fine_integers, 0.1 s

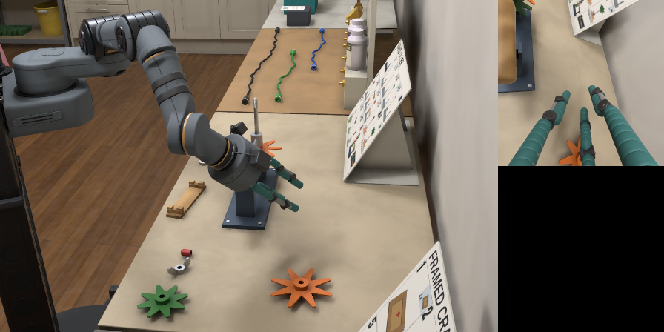R 495 -467 128, 72 12 -68, 66 14 73, 46. Base. Camera 43 -1511 792, 29 84 -46, 94 -35 -4
49550,-46654,12768,15694,19186,8166,4561,0,0,0

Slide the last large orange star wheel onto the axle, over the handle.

47484,-51478,10868,16911,17485,7593,4563,2,-6,-4
